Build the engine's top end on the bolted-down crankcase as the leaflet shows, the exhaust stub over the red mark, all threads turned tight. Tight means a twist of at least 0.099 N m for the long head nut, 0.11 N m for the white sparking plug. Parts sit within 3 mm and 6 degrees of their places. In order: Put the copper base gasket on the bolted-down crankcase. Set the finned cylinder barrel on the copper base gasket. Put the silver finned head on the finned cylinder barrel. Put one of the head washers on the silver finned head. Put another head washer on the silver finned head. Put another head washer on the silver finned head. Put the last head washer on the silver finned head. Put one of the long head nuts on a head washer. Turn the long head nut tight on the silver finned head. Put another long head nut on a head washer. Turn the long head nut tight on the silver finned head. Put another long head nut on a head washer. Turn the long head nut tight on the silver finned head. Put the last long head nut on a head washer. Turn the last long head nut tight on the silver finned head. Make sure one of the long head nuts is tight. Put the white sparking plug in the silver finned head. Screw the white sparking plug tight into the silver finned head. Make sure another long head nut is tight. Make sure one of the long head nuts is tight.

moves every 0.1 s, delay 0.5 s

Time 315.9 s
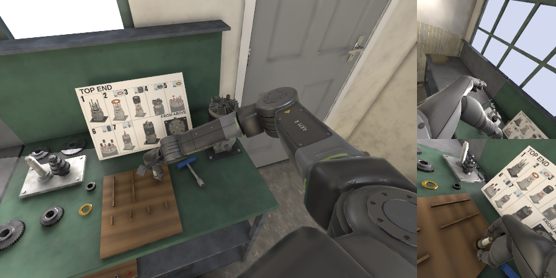C545 R451655357495600494425500566020t515523624i515571626m506544574r490540566l479539560e544573344 L387509242507544590600503491096t515512623i521394624m504394625r487393622l472396602e408539135 E466545

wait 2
R501500501
Rt500504500i500494500
hold
Rt500504500i500494500
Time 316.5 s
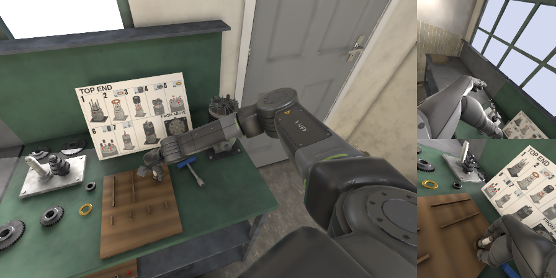C545 R451655357495600494425500567020t515523624i515571626m506544574r490540566l479539560e544573344 L387509242507544590600503491096t515512623i521394624m504394625r487393622l472396602e408539135 E466545

Rt500504500i500494500
Rt500504500i500494500
Rt500504500i501493500
Rt500502500i500498499
Rt501510497i502488496m500500499r500500499l500500499
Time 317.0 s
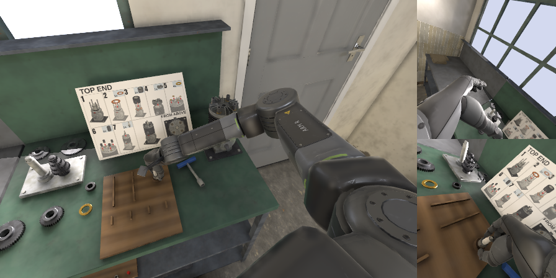C545 R451655357495600494425500567015t515525624i515567626m506544574r490540566l479539560e544573344 L387509242507544590600503491096t515512623i521394624m504394625r487393622l472396602e408539135 E466545

Rt502521493i504479491m500500497r500500497l500500497
Rt503528489i505472487l501500497
R500497501m500500497r500500497l501501497
R501494500i503472487m500500497r500500497l501501497e499492502
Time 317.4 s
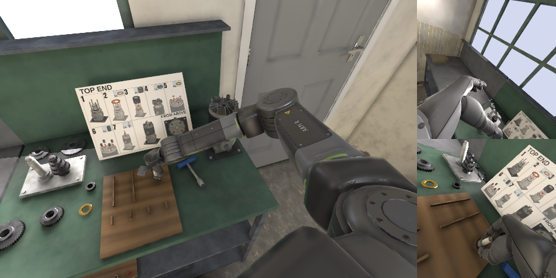C545 R451655357495600494425500567009t515529625i515562626m506544574r490540566l479539560e544573344 L387509242507544590600503491096t515512623i521394624m504394625r487393622l472396602e408539135 E466545

R501488500m500500497e502490502
R501483501t504527489m500500497r500500497l500500498e504490502
R500480501e504489502
R500480501m500500497r500501497l500500498e501486503
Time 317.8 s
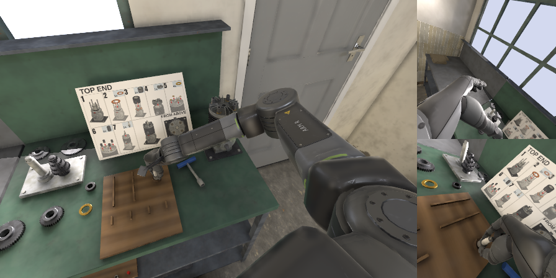C545 R451655357495600494425500567006t515530624i518560626m506544572r490540563l479539557e544573344 L387509242507544590600503491096t515512623i521394624m504394625r487393622l472396602e408539135 E466545

R500485500e502490502
Rm500500497l500501498
Rr499501499
hold
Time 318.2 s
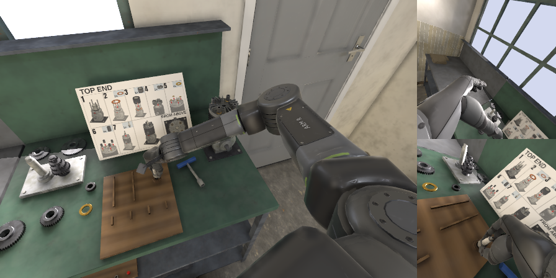C545 R451651357494600494425500567006t515531624i516560625m506544568r490540560l479540554e545570345 L387509242507543590600503491096t515512623i521394624m504394625r487393622l472396602e408539135 E466545

Rm500501498r499501499l500501499
R502497501
R507485505
R512472509499500500500
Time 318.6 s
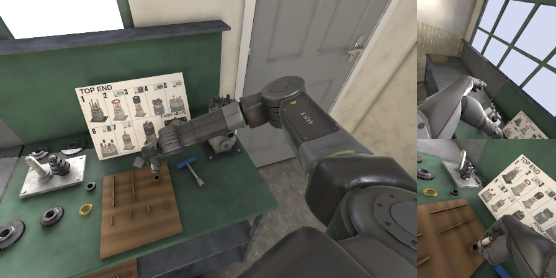C545 R451645357495600494425500567006t515531624i516560625m506544565r491541557l479540552e545566346 L387509242507544590600503491096t515512623i521394624m504394625r487393622l472396602e408539135 E466545

R518461513
R522456515
R524453518499499500500e528471498
R525454519t505527489r500501500e529473496
R527457520499500500500e529476493
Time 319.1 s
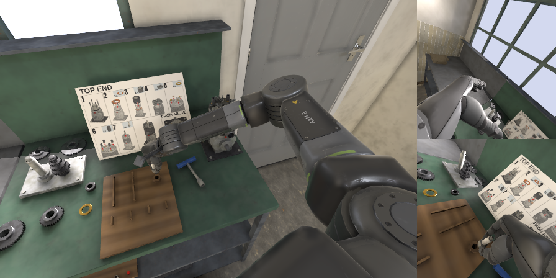C545 R452643358495600494425500567007t515531624i516560625m506545562r490542556l478542551e547565346 L387509242507544590600503491096t515512623i521394624m504394625r487393622l472396602e408539135 E466545

R529459520499500500500
R531460522499500500500
R532462523
R534465526499500500500
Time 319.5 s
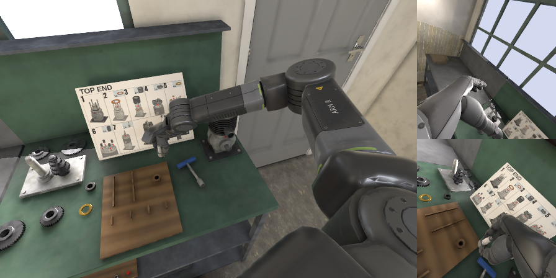C545 R460626364495600493425500566007t515531624i516560625m506545562r490542556l478542551e557554346 L387509242507544590600503491096t515512623i521394624m504394625r487393622l472396602e408539135 E466545

R537469527
R539475529499500500500
R541480530499500500500e520497490
R542488531e517498491
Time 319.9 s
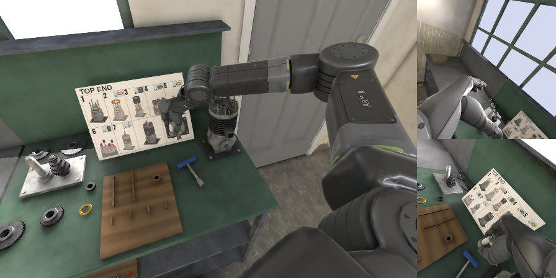C545 R472609372494600492425501566007t516531624i516560625m506545562r490543556l478542551e569546343 L387509242507544590600503491096t515512623i521394624m504394625r487393622l472396602e408539135 E466545

R544495532499500500500
R543506532
R541513530
R533516524
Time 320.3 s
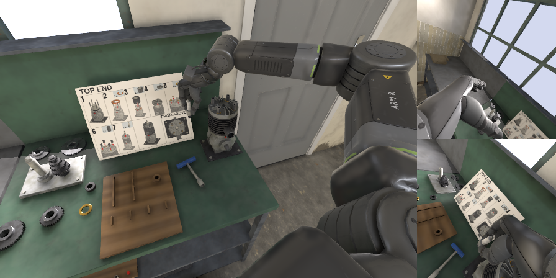C545 R487596383494599492425501566007t516531624i516560625m506545562r490543556l478542551e580545338 L387509242507544590600503491096t515512623i521394624m504394625r487393622l472396602e408539135 E466545

R522514517
R511509508
R503503503
hold
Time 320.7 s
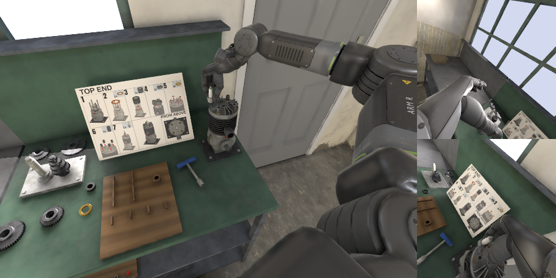C545 R505594395493599490425501566007t516531624i516560625m506545562r490543556l478542551e586546335 L387509242507543590600503491096t515512623i521394624m504394625r487393622l472396602e408539135 E466545

hold
R499499500
hold
hold
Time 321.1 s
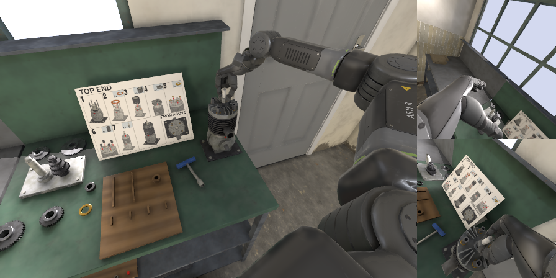C545 R515600402494599490425502566007t516531624i516560625m506545562r490543556l478542551e588549334 L387509242507544590600503491096t515512623i521394624m504394625r487393622l472396602e407539135 E466545

R498499500
hold
R498499500
hold
hold
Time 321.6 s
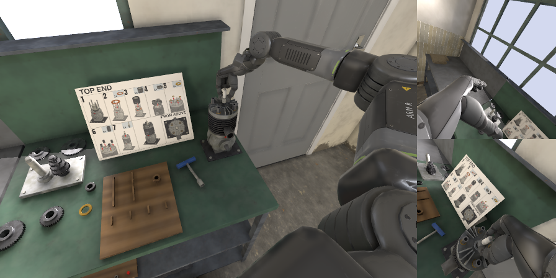C545 R515600403494599490425502566007t516531624i516560625m506545562r490543556l478542551e588549334 L387509242507544590600503491096t515512623i521394624m504394625r487393622l472396602e408539135 E466545

R499500501500500501500
hold
R500501501500500501500
R500503500
R500505500
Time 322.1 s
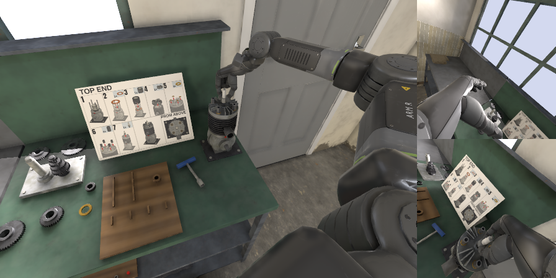C545 R515599403494599490425502566007t516531624i516560625m506545562r490543556l478542551e588549334 L387509242507544590600503491096t515512623i521394624m504394625r487393622l472396602e408539135 E466545

R500505500
R500504500
R499504500
R499506500t502525490i505474488
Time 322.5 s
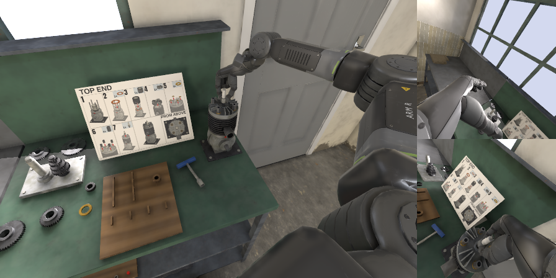C545 R515600403492599490425501566007t516531624i516560625m506545562r490543556l478542551e588549334 L387509242507544590600503491096t515512623i521394624m504394625r487393622l472396602e408539135 E466545

R500505500
R500504499
R499499500i505473487
hold
